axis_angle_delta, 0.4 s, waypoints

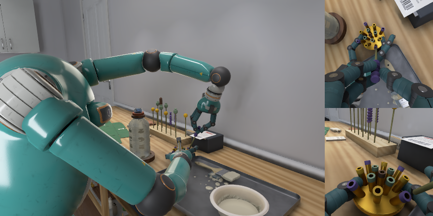R 478 217 35, 26 94 -22, 96 -23 14, 73, tips 0 -33 143, 12 76 146, -12 39 148. L 534 124 169, -19 35 -92, 97 -9 -23, 1, tips 0 8 145, 12 -11 146, -12 -8 146. Base. Camera 211 -711 447, 20 96 -21, 98 -21 -3

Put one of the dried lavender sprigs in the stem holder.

right position: 0.0 0.0 -0.2; gripper: 5.8; thumb: 0.0 1.3 -0.2; index: 0.0 0.0 0.0; middle: 0.0 -2.3 -0.5
left position: 0.0 0.0 0.0; gripper: 0.0; thumb: 0.0 -0.5 -0.2; index: 0.0 0.5 -0.2; middle: 0.0 0.1 0.0
